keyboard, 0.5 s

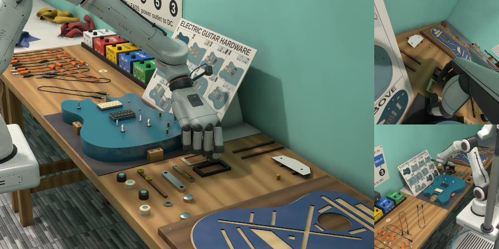R 61 717 1398, 2 100 -3, 51 -3 -86, 26, tips 23 34 155, 23 100 157, 9 62 105, -14 57 94, -31 55 85. Base. Camera 1520, 1 41 91, 100 -2 0

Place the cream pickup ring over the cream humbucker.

> f1 index 0 1 0
